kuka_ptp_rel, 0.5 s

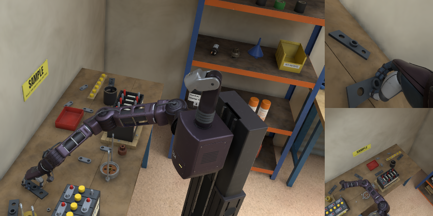R joints 68 33 -92 56 46 -46 64, 650 -251 800, 0 0 -100, 95 -32 0, 34, tips 13 16 104, 20 63 105, 5 63 105, -9 34 55, -18 33 50. Torso joints 672. Base. Camera 633 792 2011, -37 -72 -59, -92 37 13

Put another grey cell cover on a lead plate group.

PTP_REL {A1 0.00, A2 -0.04, A3 0.01, A4 -0.12, A5 0.08, A6 0.04, A7 -0.10}
GRIP(11.4)
SET_thumb({thumb_x -0.2, thumb_y 9.9, thumb_z -0.5})
SET_index({index_x 0.1, index_y -9.8, index_z -0.4})
SET_middle({middle_x 0.0, middle_y -9.8, middle_z -0.6})
